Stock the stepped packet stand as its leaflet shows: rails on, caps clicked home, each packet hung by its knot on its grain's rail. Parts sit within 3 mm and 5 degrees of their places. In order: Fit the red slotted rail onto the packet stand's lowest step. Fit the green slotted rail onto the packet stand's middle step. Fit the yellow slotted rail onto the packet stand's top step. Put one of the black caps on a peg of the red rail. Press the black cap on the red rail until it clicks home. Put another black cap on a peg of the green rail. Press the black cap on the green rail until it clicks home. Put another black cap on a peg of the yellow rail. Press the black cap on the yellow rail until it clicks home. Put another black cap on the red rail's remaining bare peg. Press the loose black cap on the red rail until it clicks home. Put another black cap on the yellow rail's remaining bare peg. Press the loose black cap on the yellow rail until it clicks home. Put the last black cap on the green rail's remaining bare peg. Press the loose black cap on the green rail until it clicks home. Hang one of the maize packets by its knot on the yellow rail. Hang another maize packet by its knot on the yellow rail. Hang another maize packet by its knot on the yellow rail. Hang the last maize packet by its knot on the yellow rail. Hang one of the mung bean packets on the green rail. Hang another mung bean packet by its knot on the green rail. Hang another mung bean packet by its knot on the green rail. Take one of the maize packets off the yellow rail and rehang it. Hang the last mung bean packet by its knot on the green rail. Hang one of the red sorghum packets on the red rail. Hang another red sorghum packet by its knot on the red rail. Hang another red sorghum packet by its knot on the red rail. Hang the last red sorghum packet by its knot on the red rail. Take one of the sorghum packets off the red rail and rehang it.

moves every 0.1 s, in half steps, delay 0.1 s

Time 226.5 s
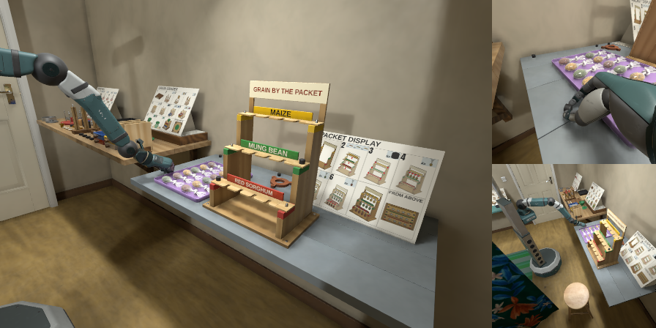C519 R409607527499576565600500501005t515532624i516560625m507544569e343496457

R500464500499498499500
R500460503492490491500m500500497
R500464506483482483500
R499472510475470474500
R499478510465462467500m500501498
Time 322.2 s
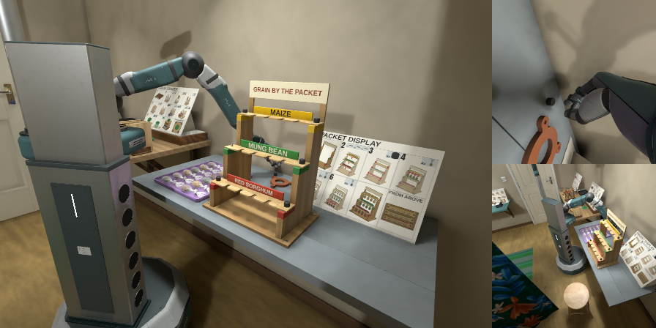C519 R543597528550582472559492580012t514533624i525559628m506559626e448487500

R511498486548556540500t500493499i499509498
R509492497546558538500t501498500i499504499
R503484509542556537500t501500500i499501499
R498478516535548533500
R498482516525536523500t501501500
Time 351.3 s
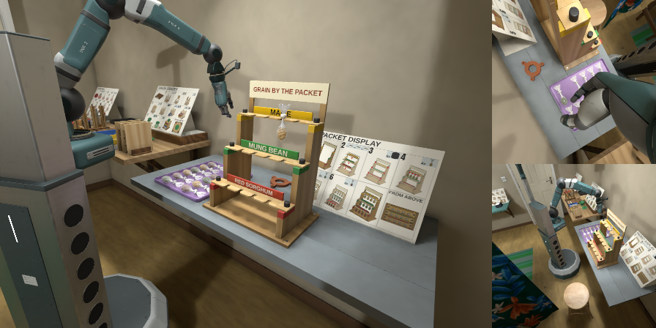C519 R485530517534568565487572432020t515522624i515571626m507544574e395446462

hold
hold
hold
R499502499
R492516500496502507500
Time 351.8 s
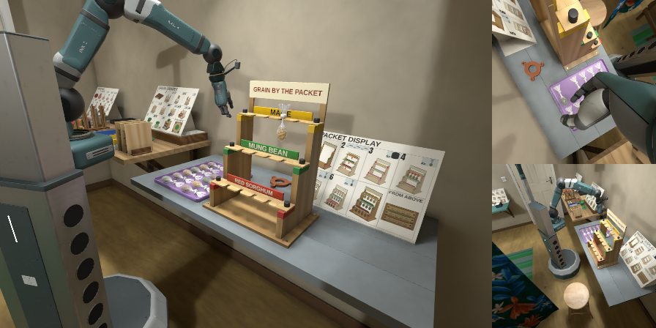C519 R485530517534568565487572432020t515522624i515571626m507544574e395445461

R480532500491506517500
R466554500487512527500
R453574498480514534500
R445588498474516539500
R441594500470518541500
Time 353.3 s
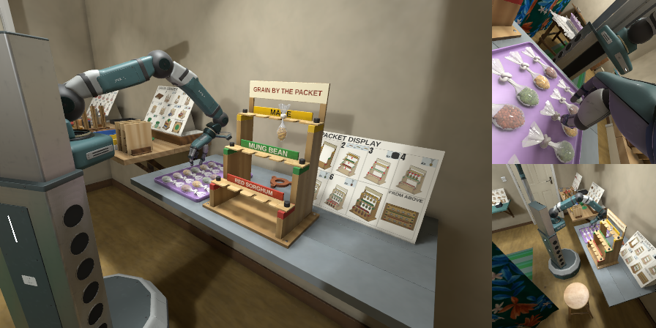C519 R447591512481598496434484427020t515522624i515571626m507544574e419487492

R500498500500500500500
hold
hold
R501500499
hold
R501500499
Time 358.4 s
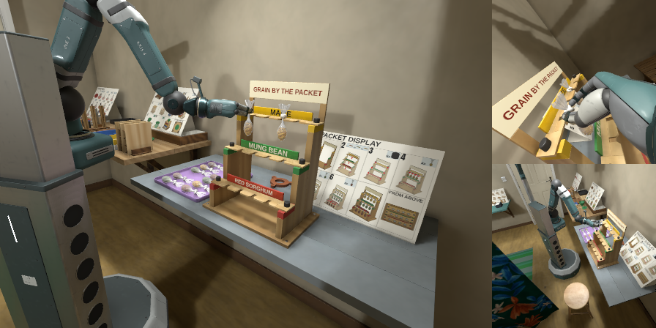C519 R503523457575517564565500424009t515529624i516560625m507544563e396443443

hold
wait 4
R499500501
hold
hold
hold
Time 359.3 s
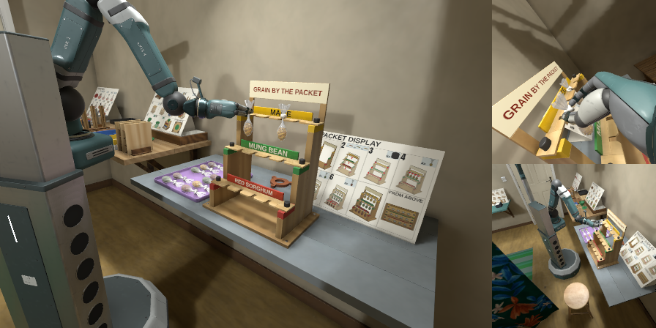C519 R502523458575516564565500424009t515529624i516560625m507544563e396443443

R508502506506500500500
R517504514510498499500
R521504521507496499500
R520502523504496499500
R517500520
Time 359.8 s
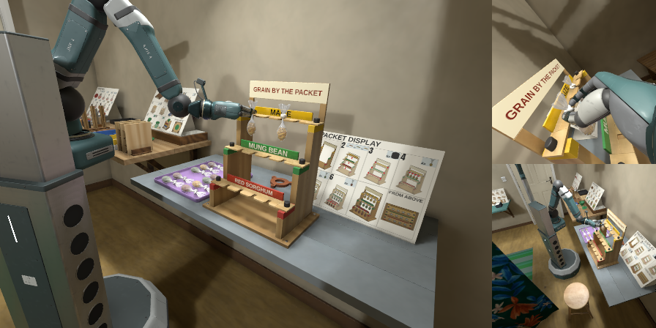C519 R506524461574513566566503425009t515529624i516560625m507544563e399445444

R515500518500496500500t501508498i501494498m500501499
R511504514t500503499i500498499m500500499
R506504509t500499500i500501500m500499500
R503504503t500496500i500503500m500499501
Rt500495500i500505500
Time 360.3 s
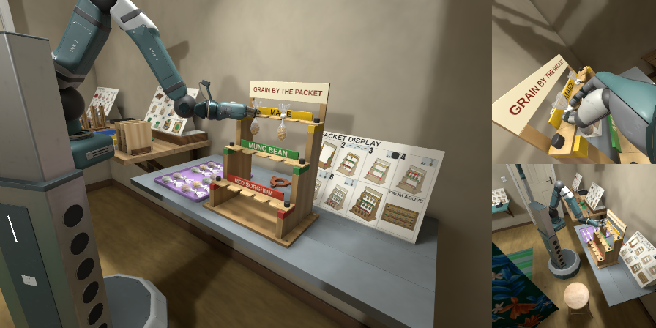C519 R509524465572512568568504427010t515528624i515562625m507544563e402447445

R500500500t500492500i500510500m500500502
Rt500496500i500508500m500500507
Rt500499500i500505500m499501507
Ri500501500m499500506
R489498491500502500500m499500505
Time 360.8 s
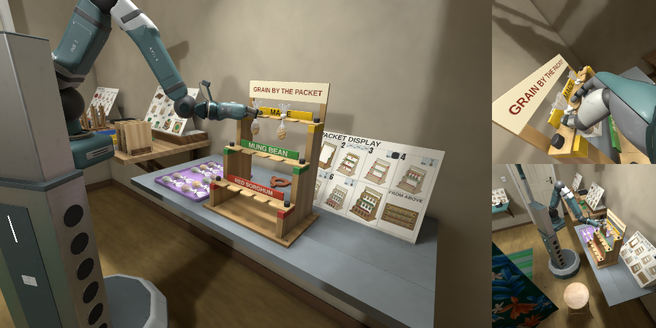C519 R509524465572512568568504427021t515522624i515571625m506544570e402447445

R475494477500504500500m500500502
R454492470506506511500m500500502
R435498471511506528500m500500501
R424510488517506543500
R424526508522506557500m500500501
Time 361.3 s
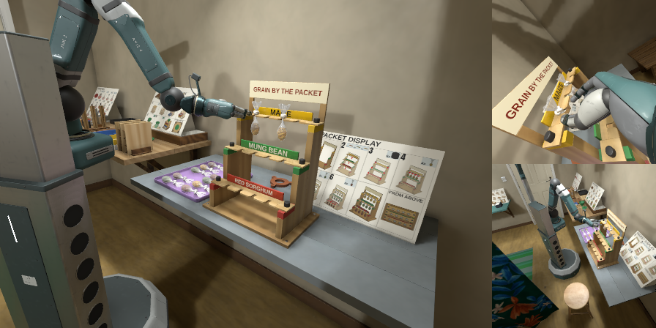C519 R497524459573518565563517424020t515523624i515571625m506543573e392442443

R436542532522504565500
R450552549519504568500
R463556562517504568500
R471558573512506567500
R477562582508508565500
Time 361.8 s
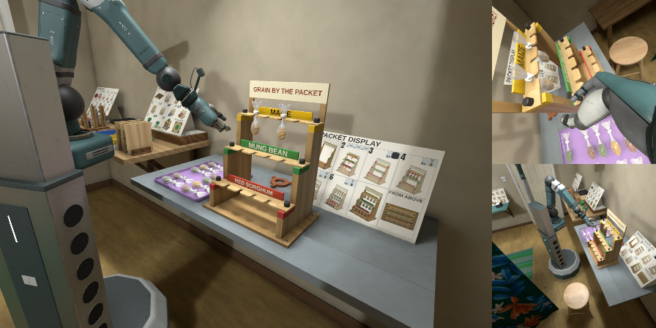C519 R482538470558545568534562430020t515523624i516571625m506543574e376437444

R481564586505510562500
R483566590500512559500
R481568592494514557500
R480570593490516555500
R478570592483518551500
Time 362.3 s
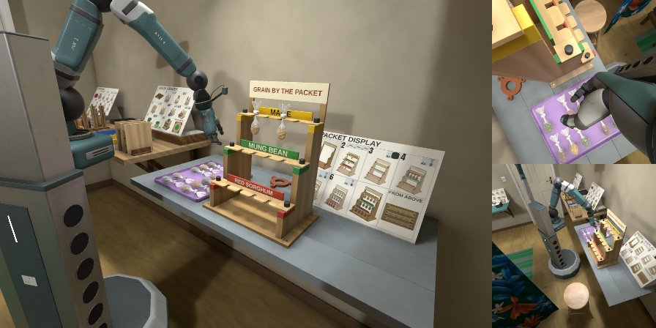C519 R476556492534570563487570430020t515523624i516571625m506543574e393443454

R478570595477518548500
R478570595471518545500
R480570593467518541500
R480572590464518535500
R477570585463516528500
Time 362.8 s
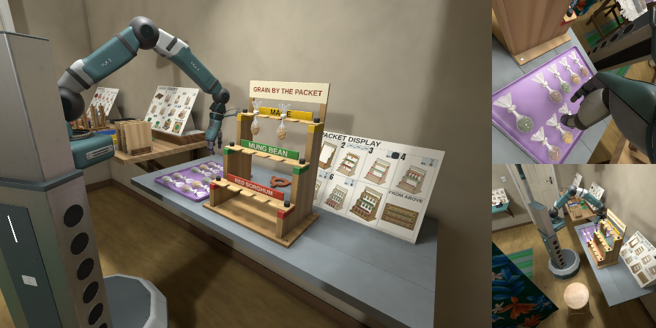C519 R469576517509592538449537422020t515523624i516571625m506543574e413465477

R474566576463514522500
R477554556470510515500
R481540535479506510500
R490522515489502506500
hold
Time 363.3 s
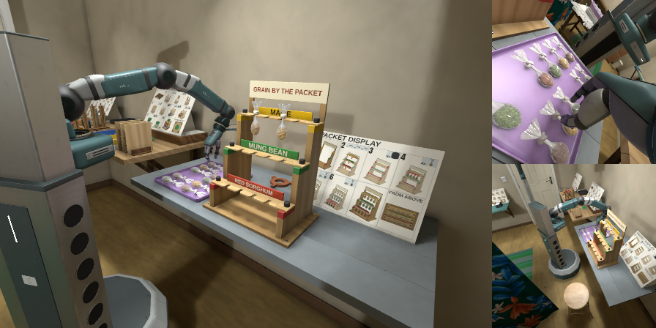C519 R462590532495599510437505422020t515523624i516571625m506543574e420498496

hold
R501498499501500499500
hold
R500500500t500501500i500499500
R500512500t500504499i500496499
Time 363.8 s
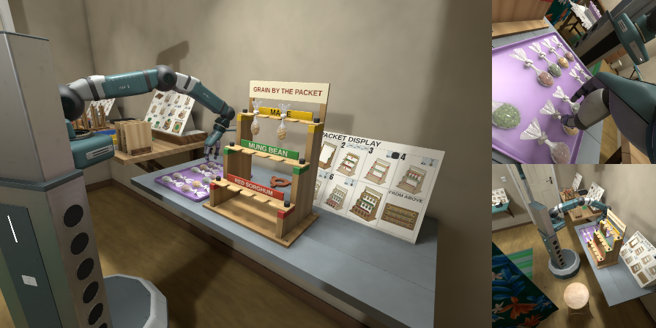C519 R462591532495599510437504422020t515523624i516571625m506543574e420500497

R500526503t500501500i500499500
R500542506t500503500i500497500
R500556506t500499500i500501500
R500552503t500504500i500496500
R499538501t500504500i500496500
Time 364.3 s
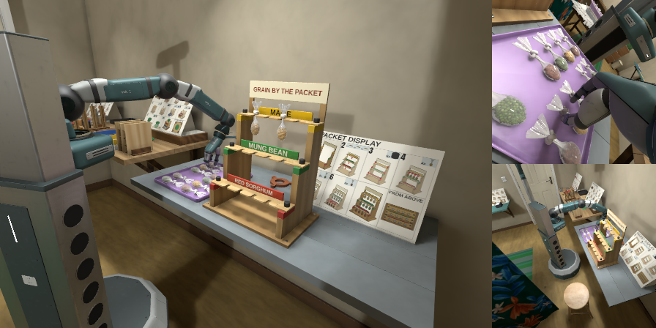C519 R462601533495599510437504422017t515525624i516569625m506543574e421507498

R499520501
R499508501t500504500i500496500
Rt500504500i500495500
hold
Rt500501499i500498499
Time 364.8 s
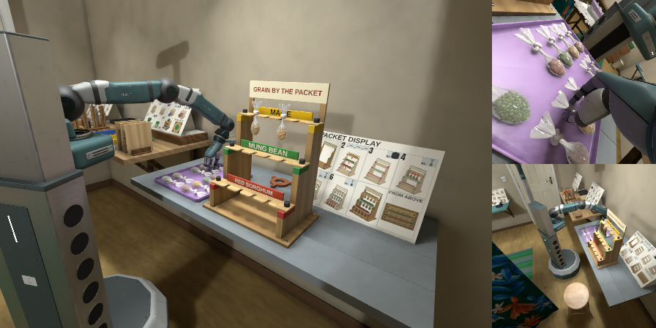C519 R462605534495599510437504422009t515530624i516564626m506543574e421511499

Rt500505498i500495498m500500498
Rt501508497i501492497m500500497
R501486499
R501464499m500500497
R506436503506498497500t500508498m500500497
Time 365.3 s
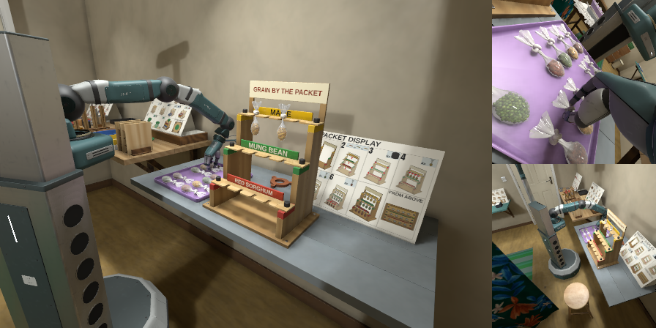C519 R462603534495599510437505422008t516530624i516563625m506544571e421510499

R513412507514492494500m500500497
R517396509524486490500m500500497
R520390511531480483500
R521388513534476480500m500500497
R523390514534474478500
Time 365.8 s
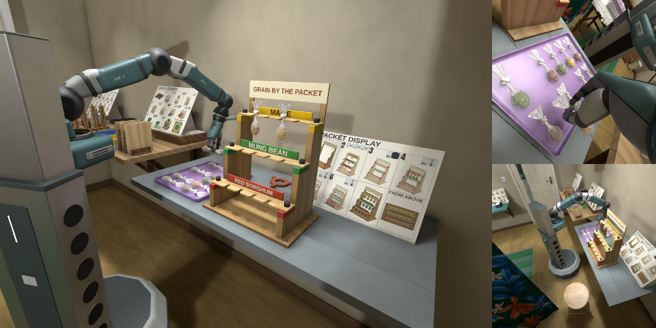C519 R467577537503595530449527418008t515530624i516563625m506544567e417485493

R523392511533474476500m500500497
R523392511530474473500
R521392510530474470500
R518394510528472469500m500501498
R520394509527472465500
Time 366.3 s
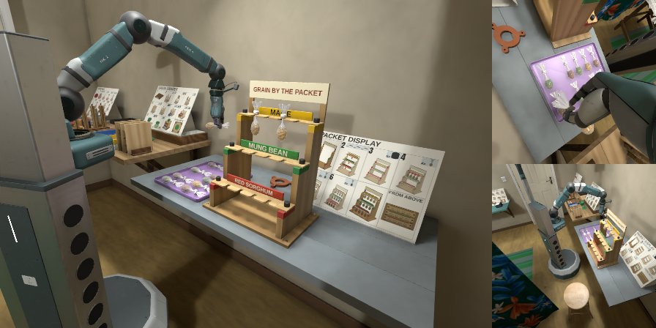C519 R473547541514580559481560422008t515530624i516563625m506544564e405460480

R520396509526472463500
R518400507523474463500
R518408507520476463500
R514428506516482470500
R508450503510488479500
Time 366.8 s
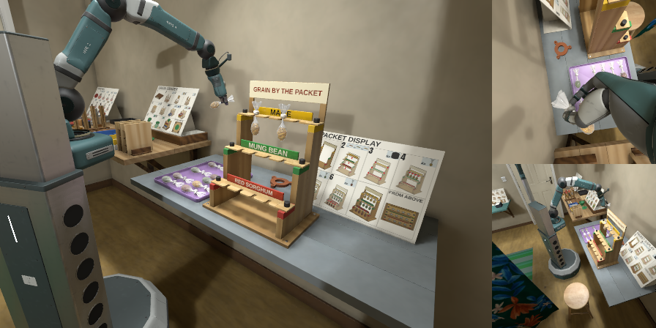C519 R478519544521559578523575437009t515530624i516563625m506545562e392446468

R506472503504492487500
R503490500503498494500
hold
R500500500
hold
B496500499
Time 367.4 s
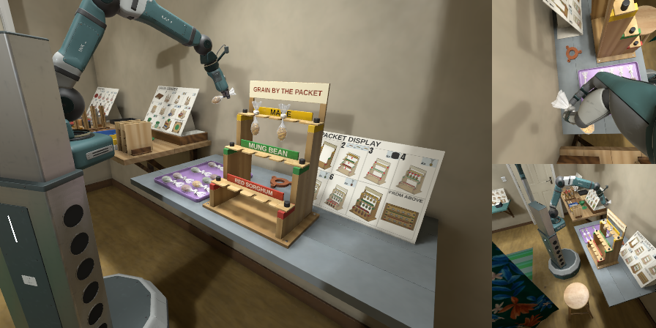C519 R480514544522554581531575441009t515530624i516563625m506545562e389444464

B487500495
B476500490
B464501486
B454501482
B447501480
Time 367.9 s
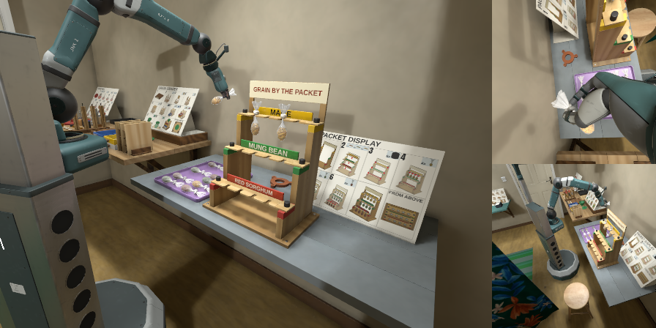C519 R480514532524555580530575440009t515530624i516563625m506545562e388444454

Rt502508498 B441501478
B437501477
B435502477
B436502476
R500500500 B439501479
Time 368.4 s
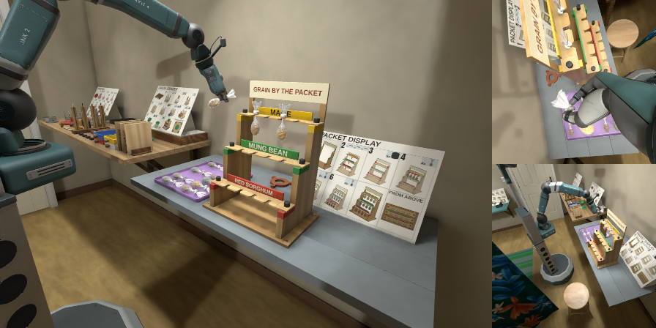C519 R481514489530554578525575438009t516530624i516563625m506545562e383444420

B443501482
B450501482
B459501485
B470501490
B481500494
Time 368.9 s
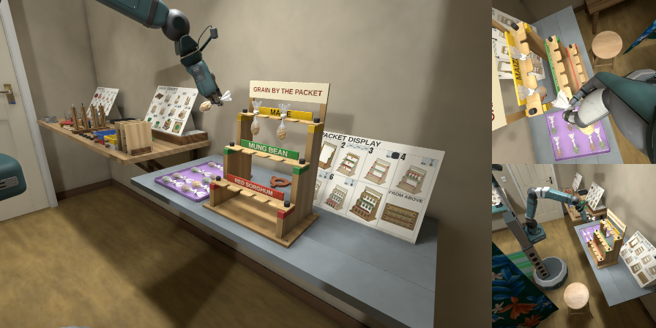C519 R479514451536554576520575437009t516530624i516563625m506545562e375444390

hold
hold
hold
R500500500
hold
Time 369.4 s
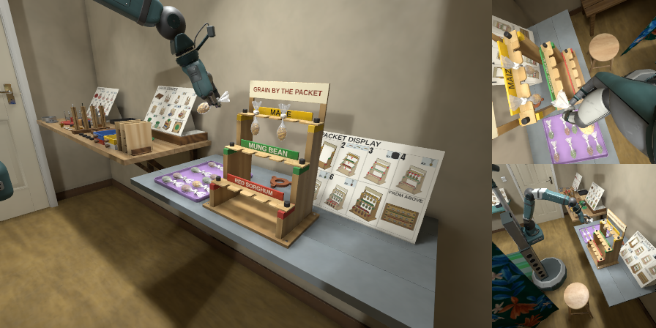C519 R478514446537554575519575436009t516530624i516563625m506545562e374444385

hold
hold
R517502494501498493500
R535506487502494484500
R558510482500490475500
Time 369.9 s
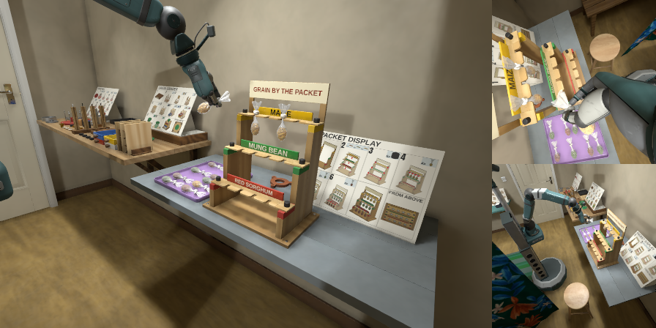C519 R480514446538553576521575437009t516530624i516563625m506545562e374444385

R577512475499488465500
R591514472499488456500
R596516469497488452500
R599516469495488449500
R599518469493490445500
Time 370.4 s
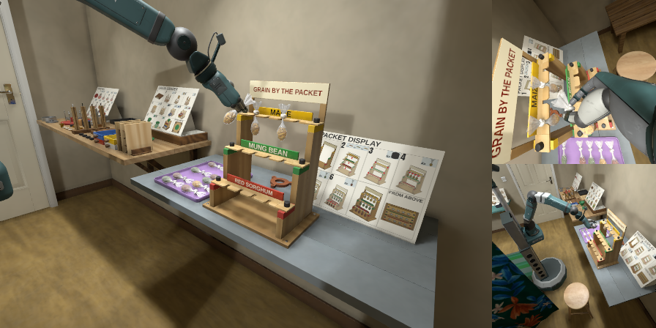C519 R501517440545541580551561440009t516530624i516563625m506545562e383449385

R596518469492492443500
R594518469490496445500
R588518475490498448500
R578518479490498450500
R557516483492500460500
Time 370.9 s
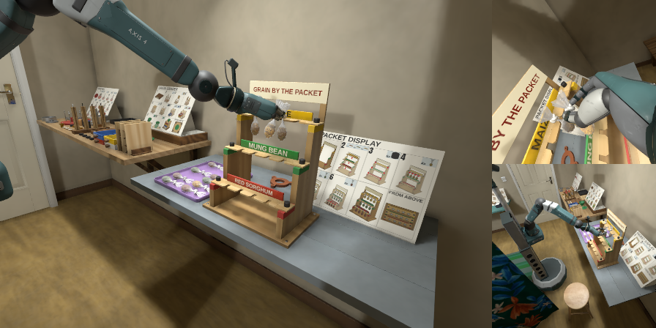C519 R526521433555524580577523440009t516530624i516563625m506545562e400462386

R537510486496502473500
R518504490497502486500
hold
R501498499501500499500
Rt500508498
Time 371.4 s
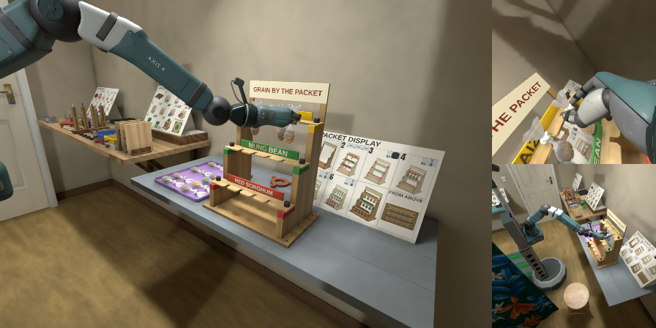C519 R535523431559516579580503440009t516530624i516563625m506545562e408472386

R501500501500500500500
R508500509496498501500
R514498517490498504500
R520498523491496503500
R521498524496498501500
